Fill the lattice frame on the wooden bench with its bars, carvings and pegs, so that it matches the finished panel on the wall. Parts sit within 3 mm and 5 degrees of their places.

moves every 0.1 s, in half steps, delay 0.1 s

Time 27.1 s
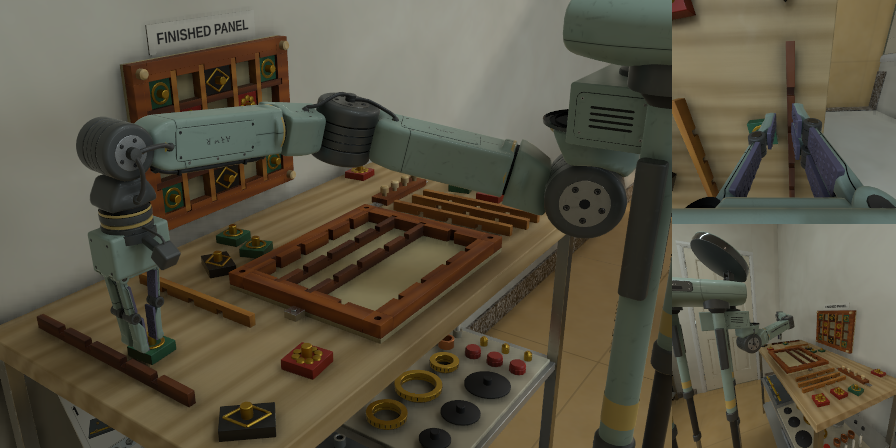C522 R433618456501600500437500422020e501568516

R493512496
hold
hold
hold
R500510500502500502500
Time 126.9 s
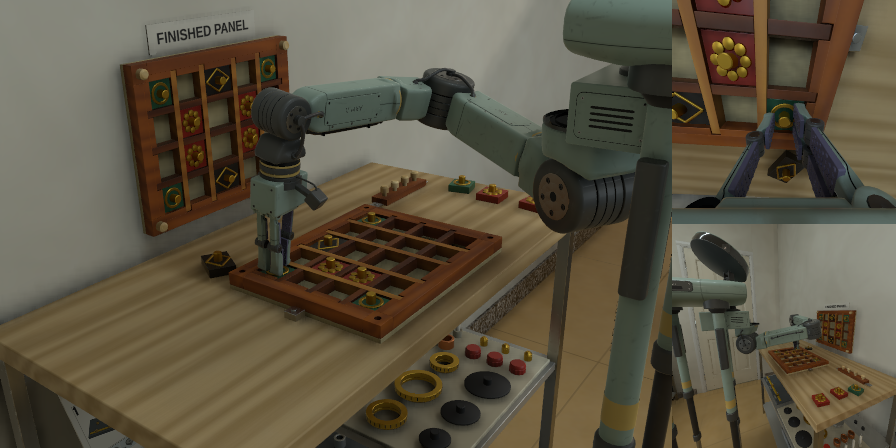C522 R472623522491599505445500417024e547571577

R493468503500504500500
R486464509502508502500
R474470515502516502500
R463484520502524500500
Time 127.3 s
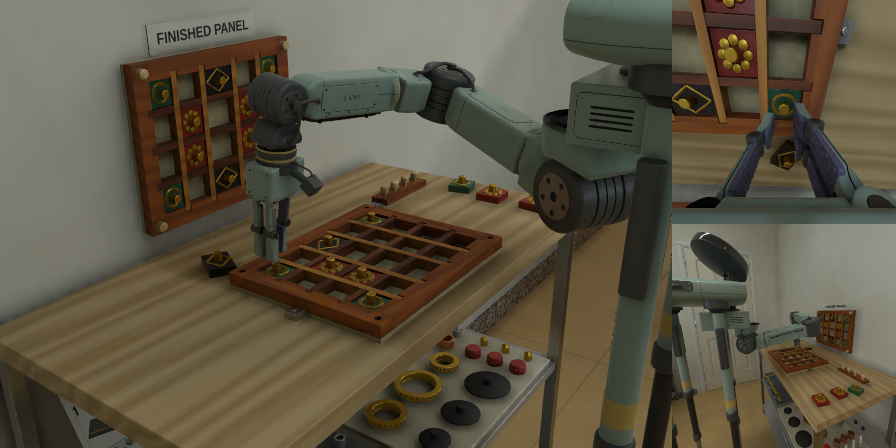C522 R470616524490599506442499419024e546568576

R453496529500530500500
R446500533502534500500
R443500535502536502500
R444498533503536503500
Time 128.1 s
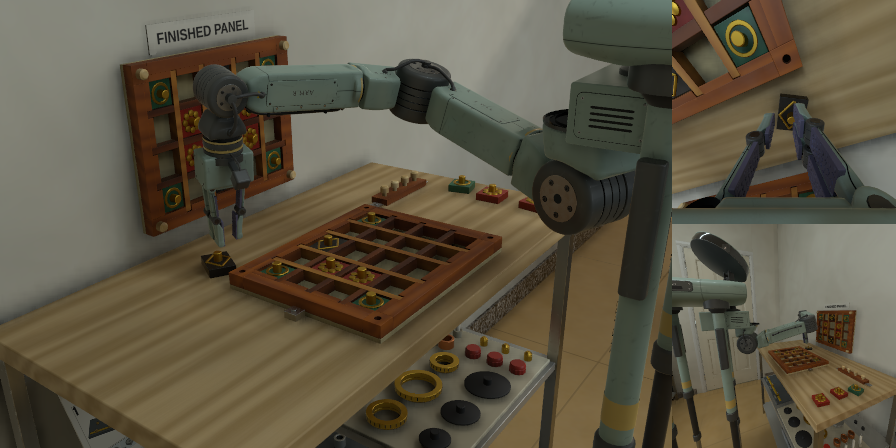C522 R449615536494599512411500454024e535565567

R477518513502514500500
R489516506502506500500
R496510501
R500504500
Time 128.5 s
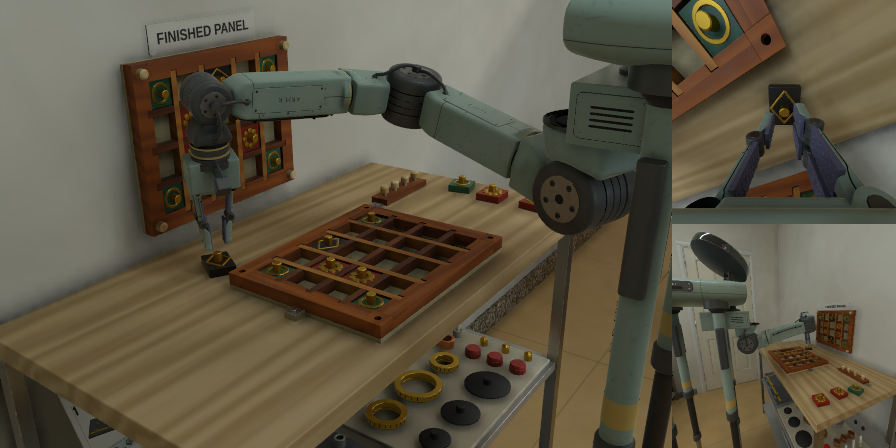C522 R445619538495599513407501462024e531566565

R500500500500500502500
hold
R500502500
R500512500
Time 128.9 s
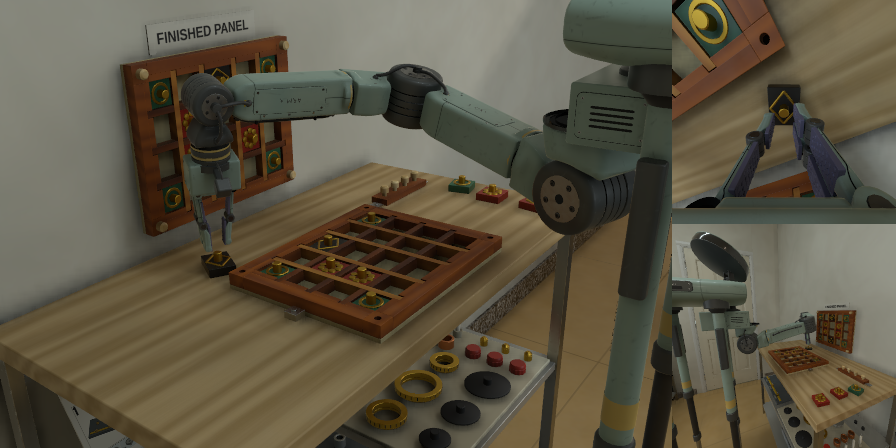C522 R445619538494599513407500462024e531567565

R500522502
R499526504
R499524504
R500516502
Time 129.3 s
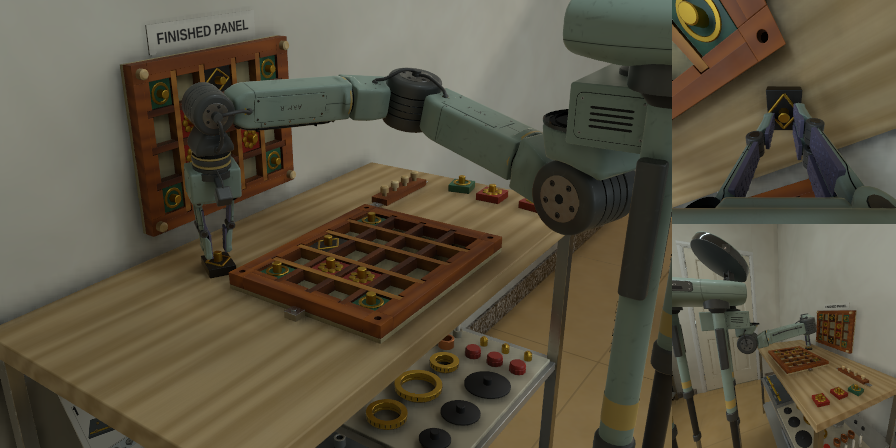C522 R444623539494599513407500462024e531568566

hold
hold
R500498500500500500476
hold
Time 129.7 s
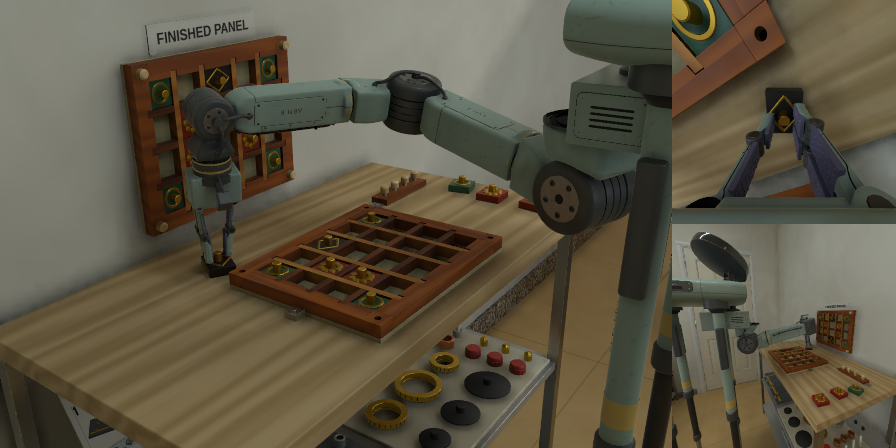C522 R444625539494599513407500462023e531569566

R500500500
hold
hold
hold
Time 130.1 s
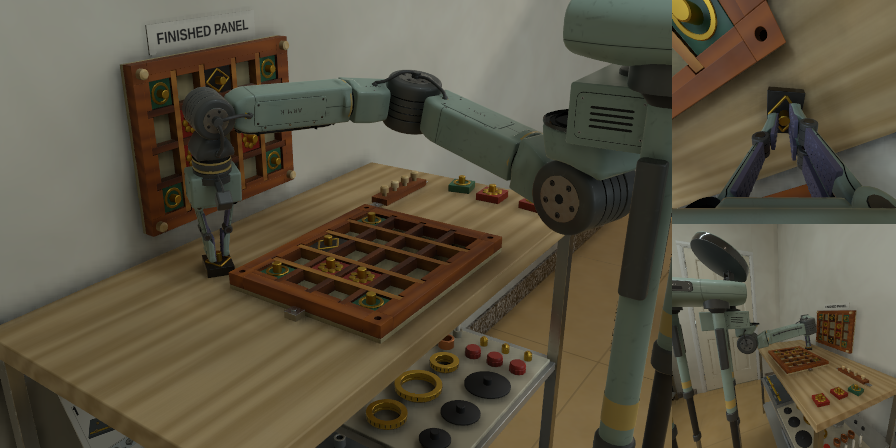C522 R444624539494599513407500462013e531569566

hold
hold
R500488500
R500472500
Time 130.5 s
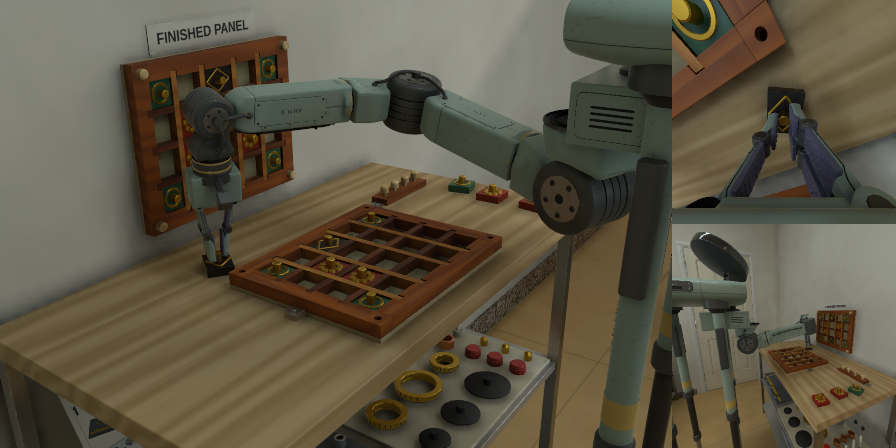C522 R444624539494599513407500462012e531569566

R504450499500502500500
R511438496500504500500
R530446492500512500500
R554466487500520500500
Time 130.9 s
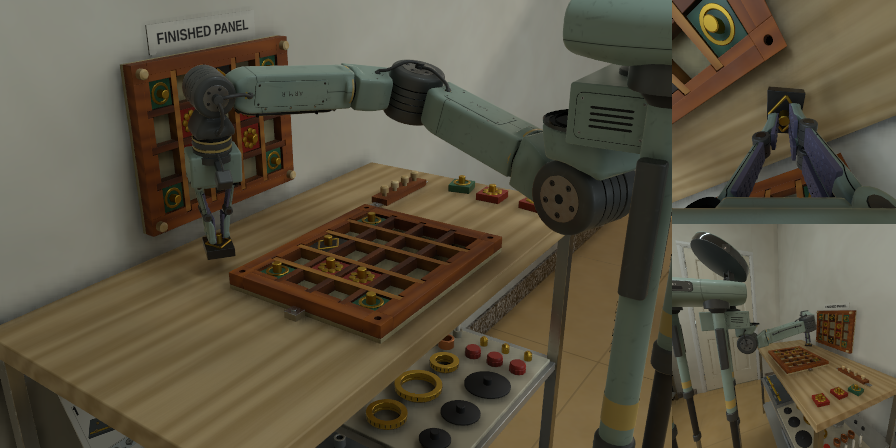C522 R446614538494599513407499464012e532565565

R580486483500528500500
R599496479498534498500
R608500475498538498500
R610500473498540498500e563490530
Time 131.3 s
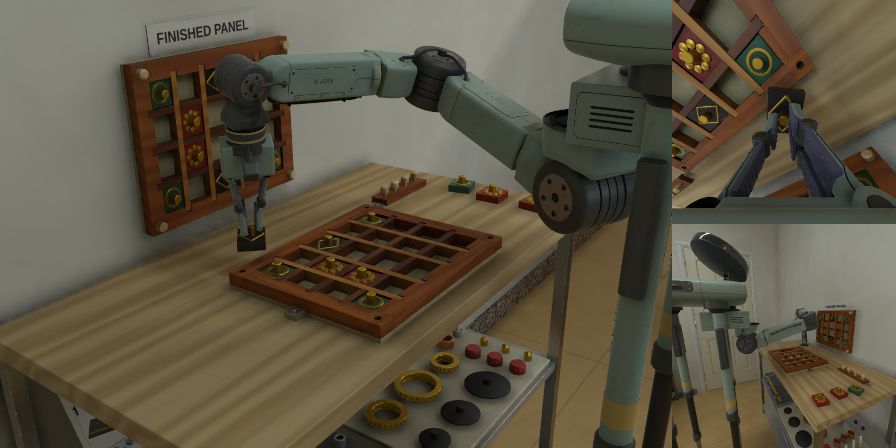C522 R463611535497599514401499485012e541560570

R612500473498540498500
R612500473498540498500
R614500474498540498500
R615500472498540498500
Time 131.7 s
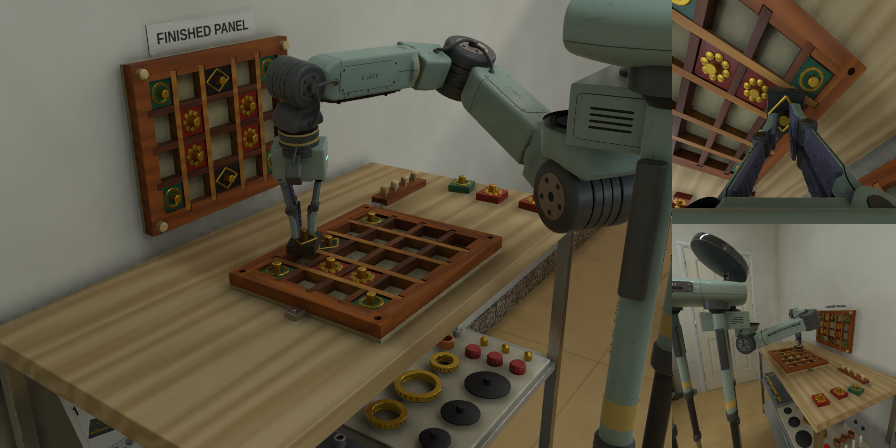C522 R486611529500599514401499513012e555557576

R613500472498540498500
R610500473498540498500
R612500473498542498500
R608502475498540498500
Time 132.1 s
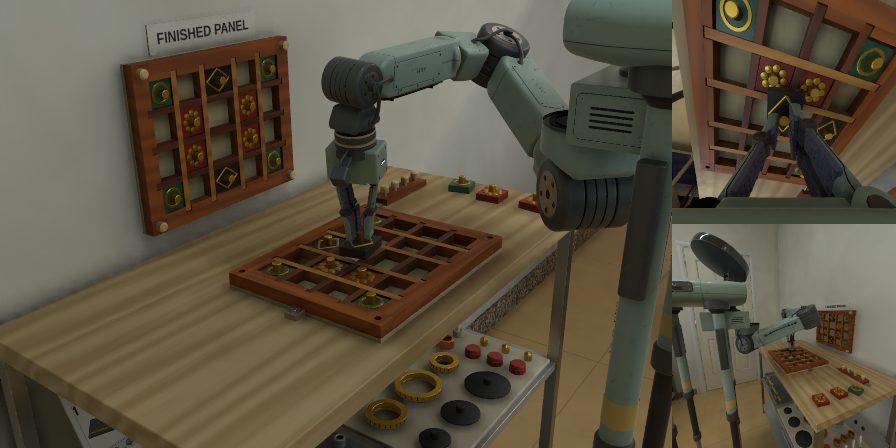C522 R509611524504599513408499540012e570553579

R595508476498534498500
R576516482498526498500e539512507
R550520488498518498500e518528512
R528520492498510498500e501532515
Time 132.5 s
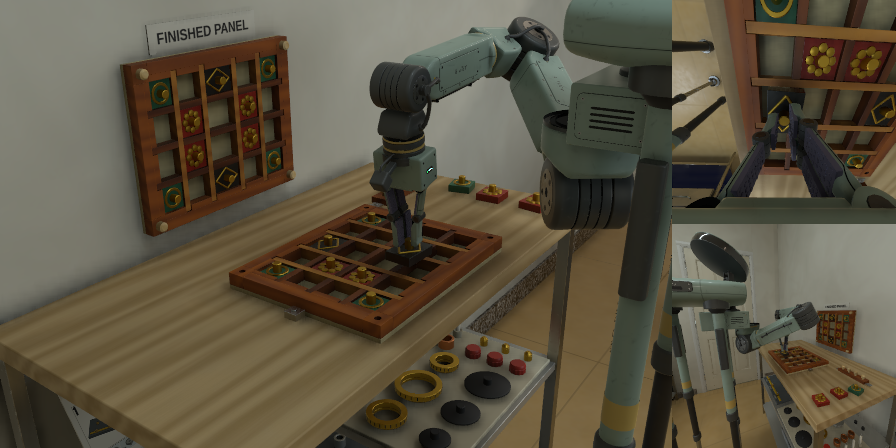C522 R528613520508599512419499559012e582551580

R511512496500504498500e494520509
Re495508503
hold
hold
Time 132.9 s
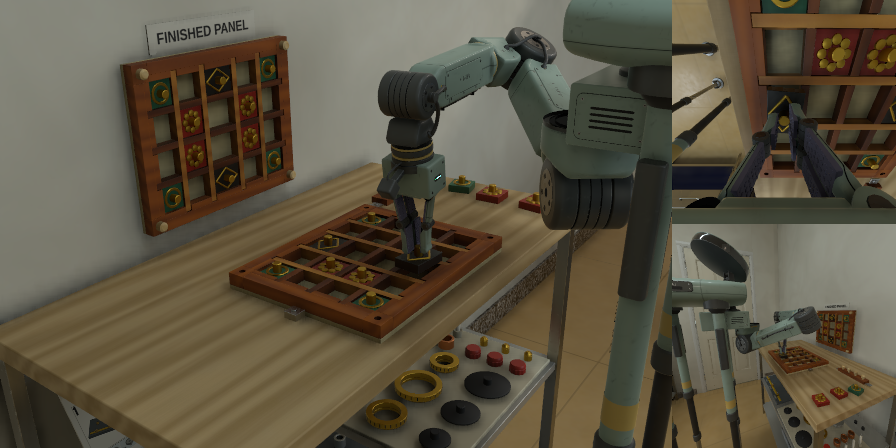C522 R530615519509599512421500561012e582556582

hold
R500502500500498500500
R500504500500494502500
R500506498500490502500
R500506498500488502500
R500508500500490500500
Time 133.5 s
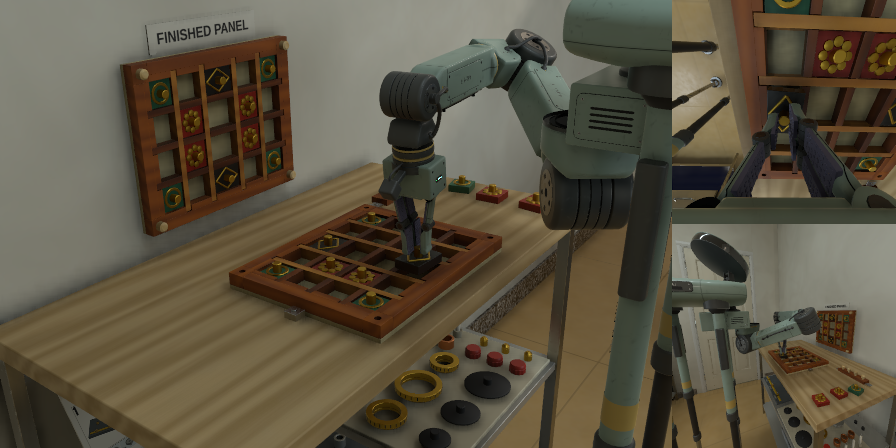C522 R530616519507599512419499558012e582557582

R500510500500494500500
R502510500
R502510500
R500512500
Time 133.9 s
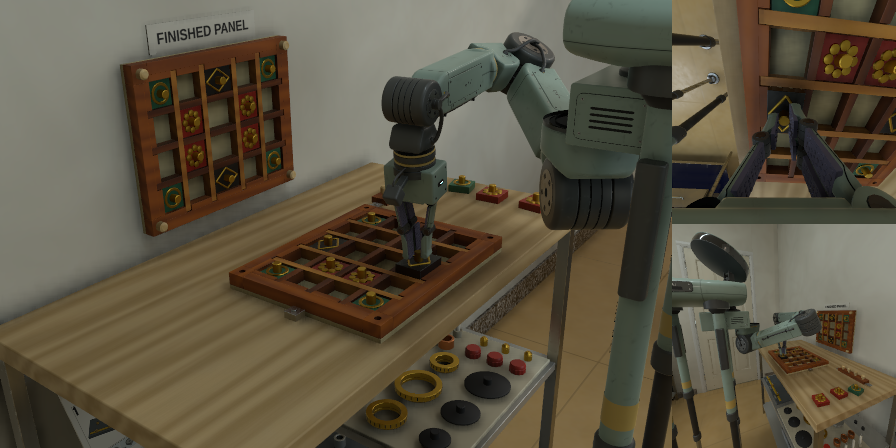C522 R530618519507599512416499554012e582558583

R500512500
R500512500
R500512500
R498512500
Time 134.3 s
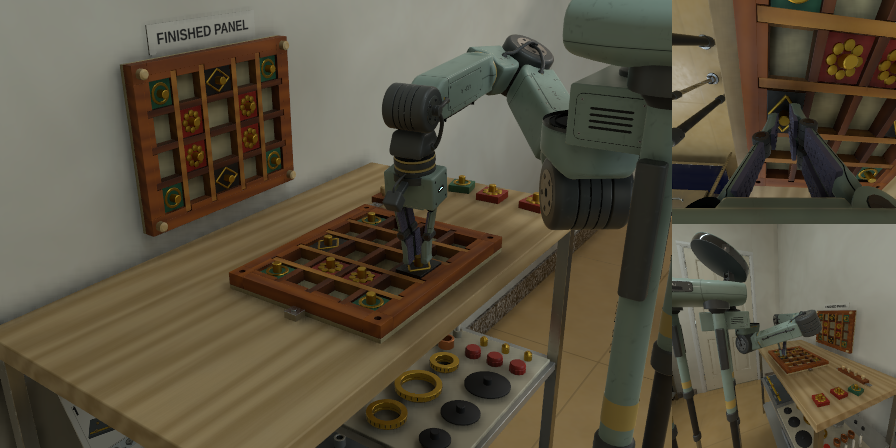C522 R530620519507599512416499554012e582559583

R498510500
R500506500
hold
R500502500
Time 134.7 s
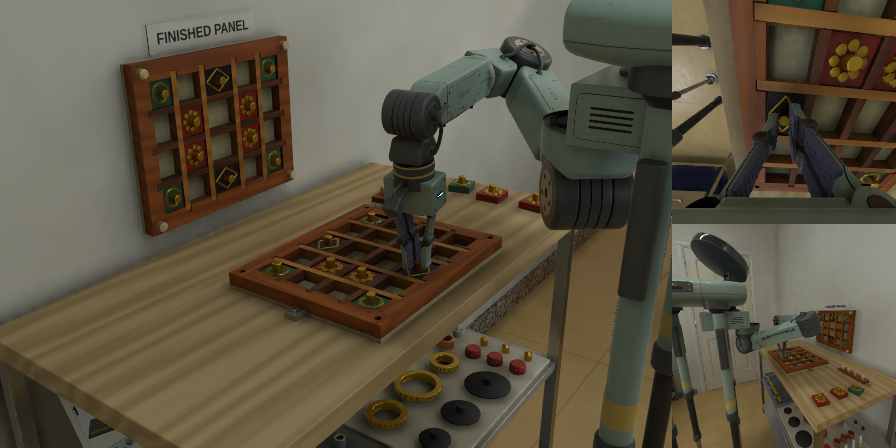C522 R530622519507599512416499554012e581560583

hold
R500502500500500500510
hold
hold
hold
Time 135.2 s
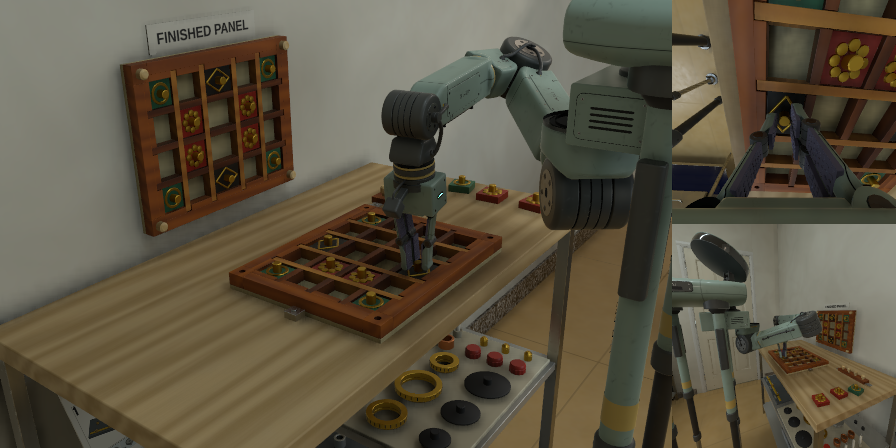C522 R530623519507599512416499554021e581560583

hold
hold
R502488500
R505474505
R512464519500502500500
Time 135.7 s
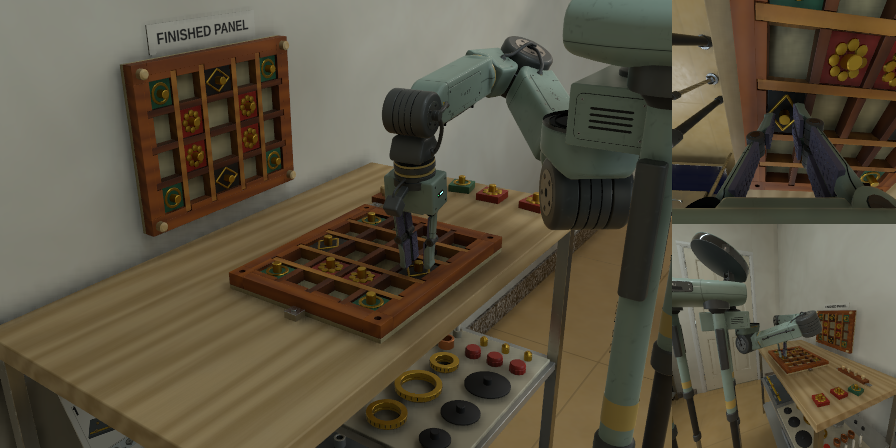C522 R530621519507599512416499554023e582560583

R522466538498504502500
R536478561498504502500e602526504
R550492581498506502503e638518489
R558500591498506502500e659504467
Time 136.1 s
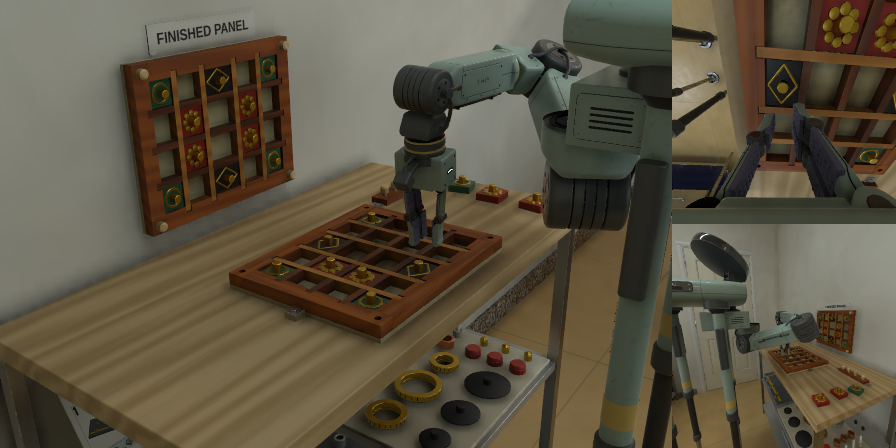C522 R536615529506599511417499556023e595562584

R564500592496506501500e656510452
R567500595496508501500e646514440
R568500593498508502500e631516435
R570500593498508502500e617502423
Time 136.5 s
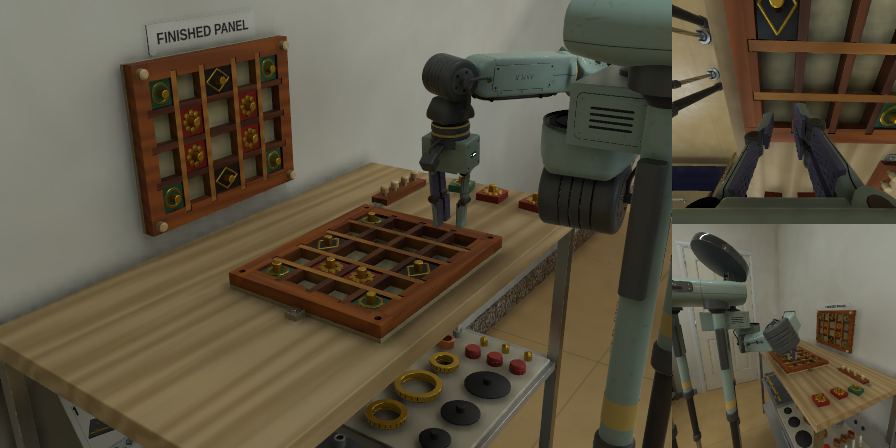C522 R549615548505600507420500561026e627565575

R570500589498506502500e599502423
R572500590500506502500e585498422
R573500588500506502500e569496427
R579500589498508502500e557506437
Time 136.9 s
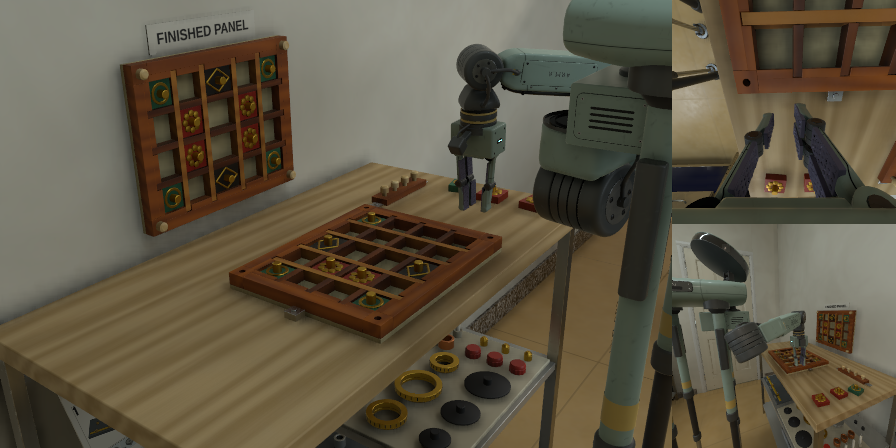C522 R563615567503600505423499564026e649566560

R580500585498508502500e546516449
R580500583498508502500e538496447
R580500581500506502500e527488453
R583500580500506502500
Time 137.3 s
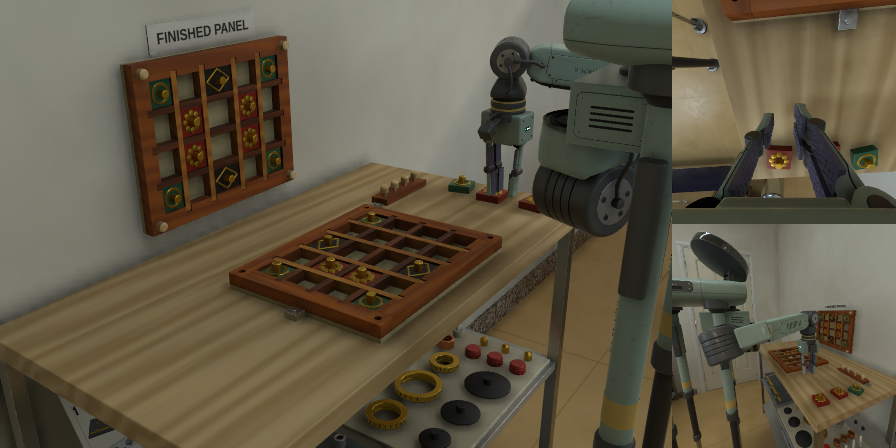C522 R580615584501600501427500568026e660567547

R583500578498508502500
R575506568
R556514551500504500500
R537520535500504500500
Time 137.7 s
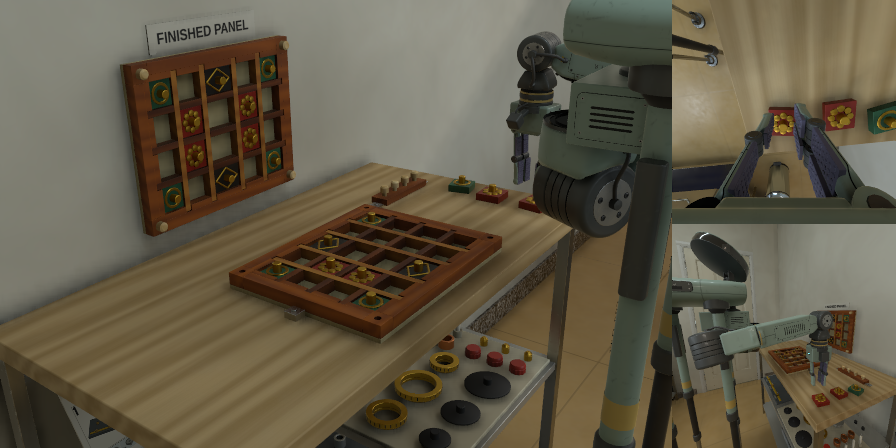C522 R596616599500600500430500571026e664569542

R520520519
R507512508
hold
hold
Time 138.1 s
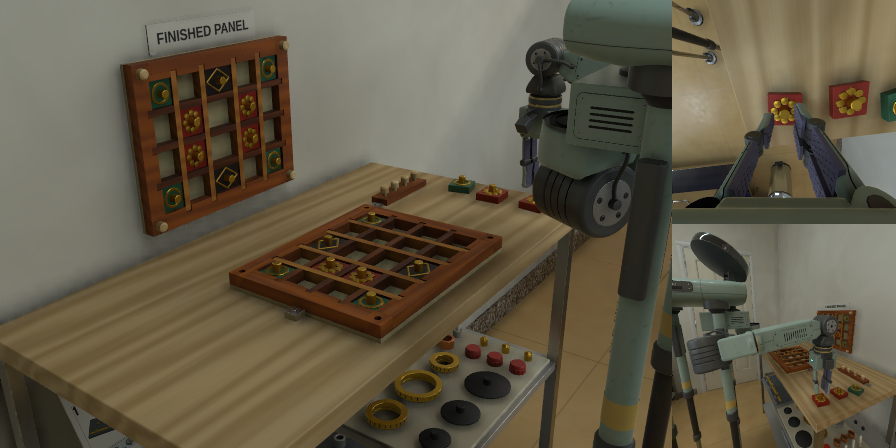C522 R600619603500600499431500572026e665572541

hold
R498500500
hold
R498500500
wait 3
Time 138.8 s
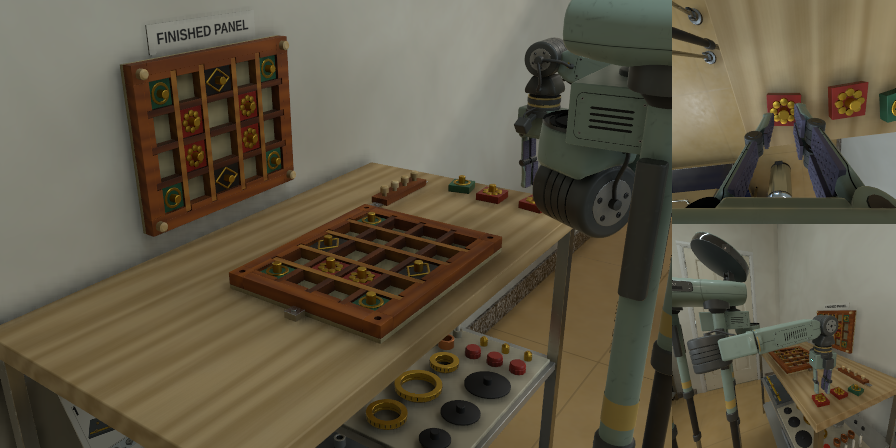C522 R600619603500600500431500572026e665572541

R500512500
R502522500
R502528500
R502524500
R500514500
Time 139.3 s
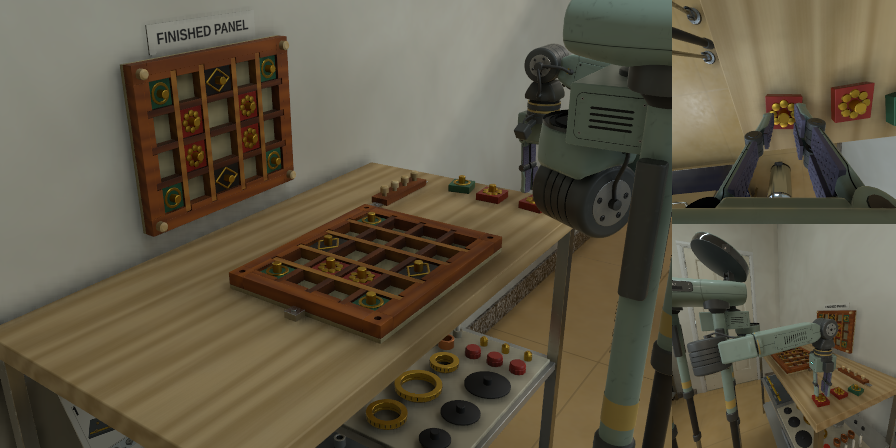C522 R600623603500600500431500572026e665574541

R500506500
hold
R500500500502500500474
hold
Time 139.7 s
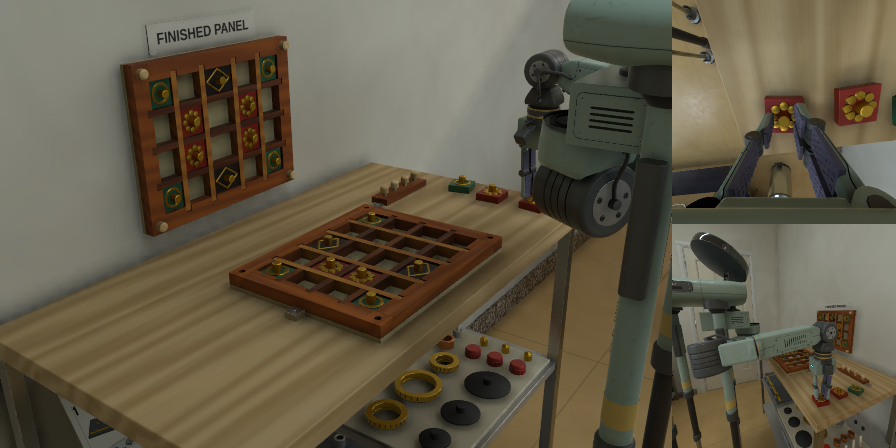C522 R600625603500600500431500572026e665575541

hold
hold
hold
hold
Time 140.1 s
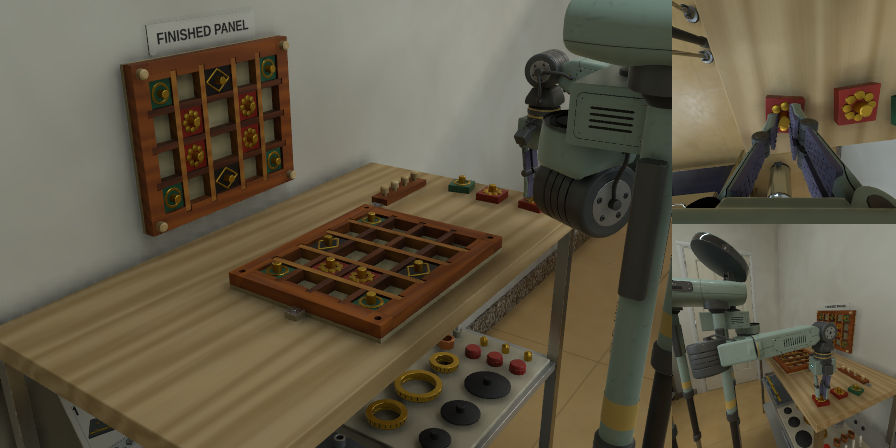C522 R600625603500600500431499572013e665575541

hold
hold
hold
hold
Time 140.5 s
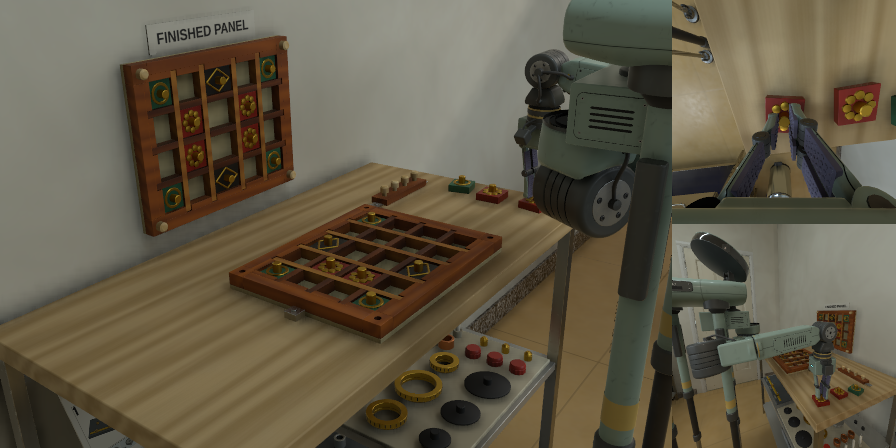C522 R600625603500600500431499572012e665575541

hold
hold
R502500500
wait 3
R500488500
R500474500
R497454497
R491442494
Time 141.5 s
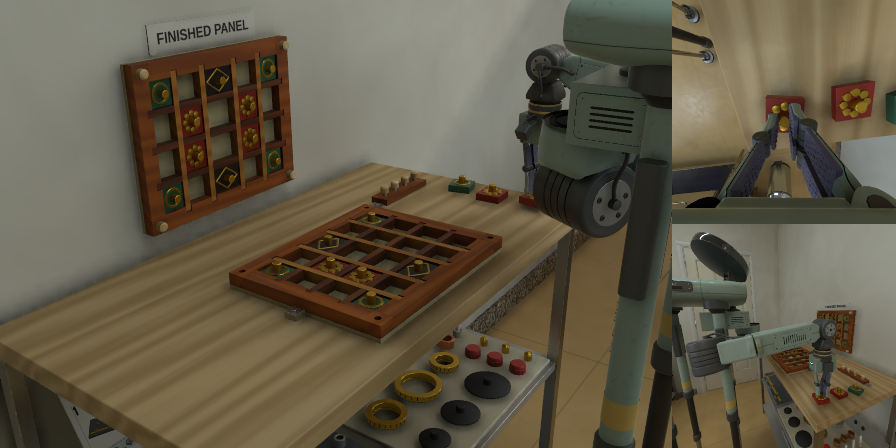C522 R600621603500600501431499572012e665574541

R479446483498498500500
R464466469
R443484453500496500500
R429494441500496500500
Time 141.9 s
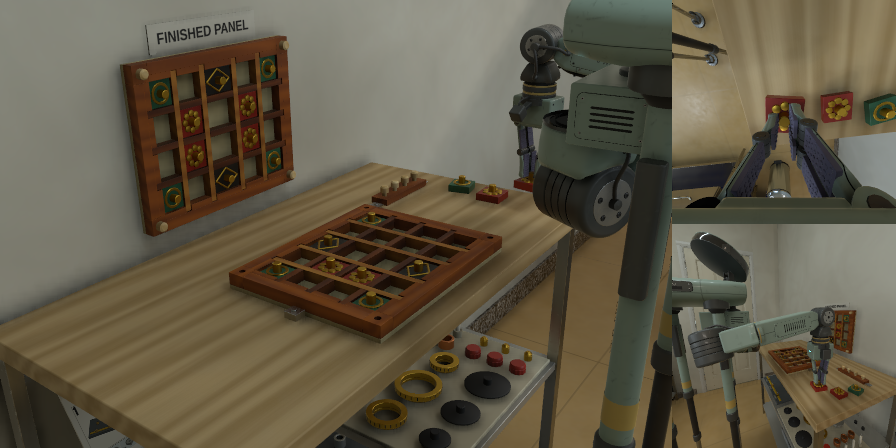C522 R595612598500600500430500572012e664568542

R420500433500494500500
R415500430
R415500432498496502500
R415500430498494502500e463472537
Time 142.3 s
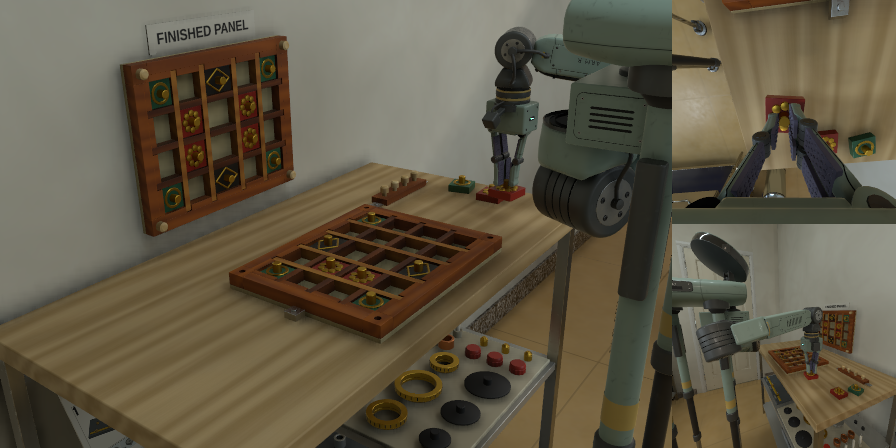C522 R578612584500600501428500569012e660565546

R417500431
R415500430500496502500
R413500430500494502500
R413500430
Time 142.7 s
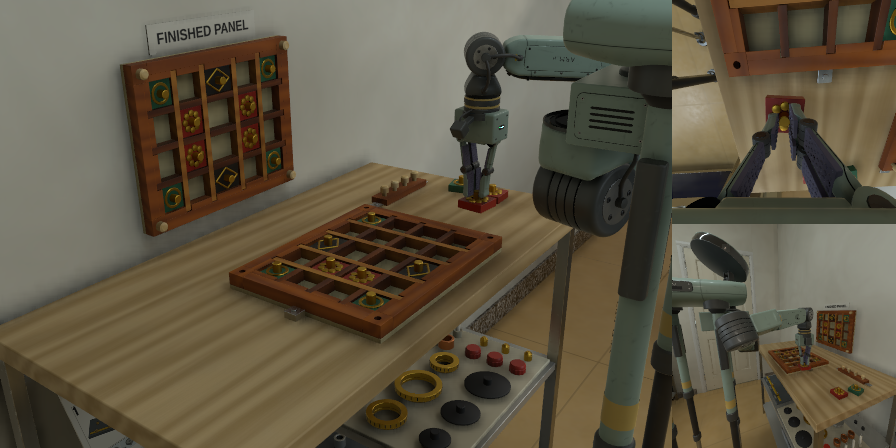C522 R561612570500600501425500567012e651559554

R415500430500496502500e422492565
R415500432498494502500e413504571
R415500432498494502500e400516574
R420502435500496500500e399500560
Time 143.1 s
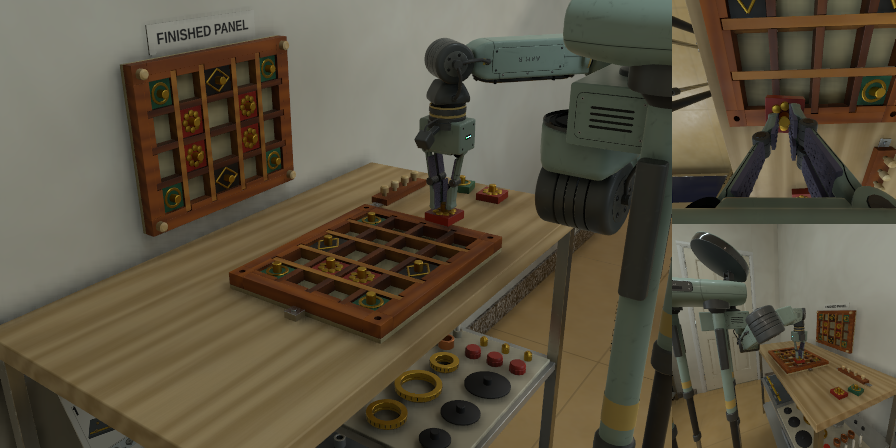C522 R544612556500600500423500564012e635555567

R430508444500496502500e408502547
R446516457e422520540
R465520472e446528529
R483518486500498500500e472516516
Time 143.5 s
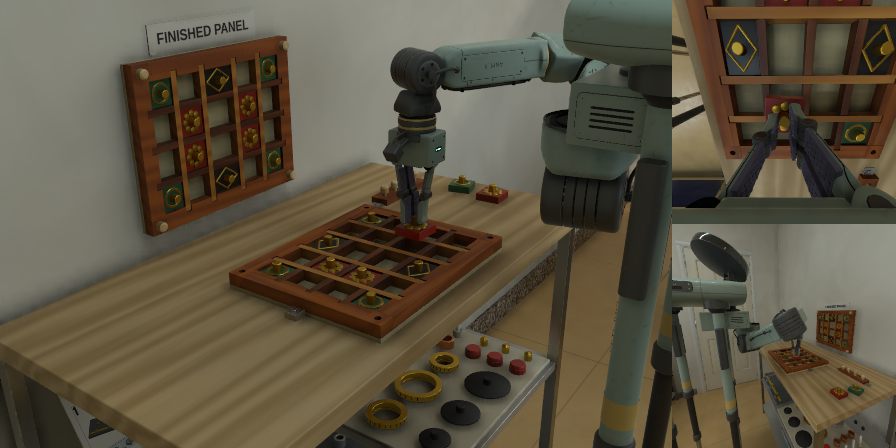C522 R531614545500600500422500562012e616557577

R493510494
R498504498
hold
hold
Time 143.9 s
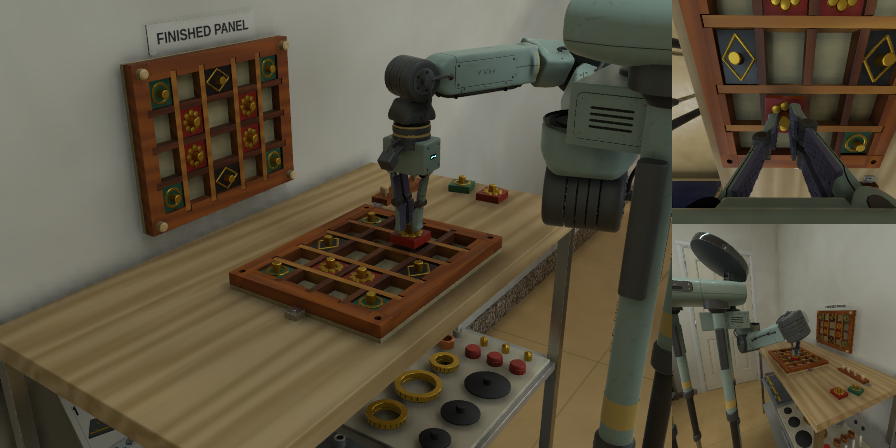C522 R529616543500600500421500561012e612559579

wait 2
R498502500500498500500
R498504500502494500500
R498506500502494500500
R500506500502496500500
